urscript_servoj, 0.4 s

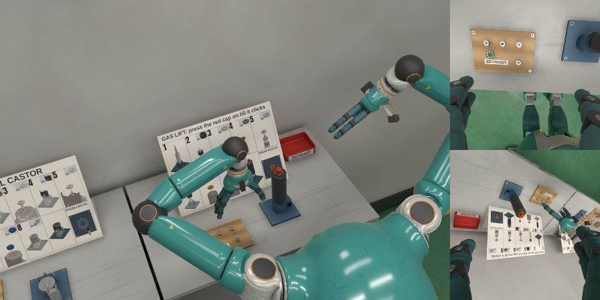R joints 142 90 -46 112 -48 94 138, 352 -162 439, 31 50 -81, -51 81 30, 126, tips 0 -75 146, 12 74 147, -12 74 147. L joints 123 73 -66 120 -67 98 -12, 410 157 190, 0 0 -100, 0 -100 0, 126, tips 0 75 145, 12 -74 147, -12 -74 147. Torso joints 372. Base. Camera -588 490 1404, 70 -21 -68, -36 -93 -8
servoj([2.4707, 1.5746, -0.8098, 1.9486, -0.8358, 1.6479, 2.4054]) # right
rq_move(0) # right
set_thumb([0.000, -0.075, 0.146]) # right
set_index([0.012, 0.074, 0.147]) # right
set_middle([-0.012, 0.074, 0.147]) # right
servoj([2.1480, 1.2710, -1.1438, 2.0960, -1.1717, 1.7185, -0.2064]) # left
rq_move(0) # left
set_thumb([0.000, 0.075, 0.145]) # left
set_index([0.012, -0.074, 0.147]) # left
set_middle([-0.012, -0.074, 0.147]) # left
set_torso([0.372])
set_base([0.000, 0.000, 0.0000])

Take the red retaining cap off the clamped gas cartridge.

servoj([2.5232, 1.4173, -1.0731, 1.9118, -0.8782, 1.6835, 2.3990]) # right
servoj([2.1459, 1.2712, -1.1445, 2.0970, -1.1727, 1.7165, -0.2067]) # left
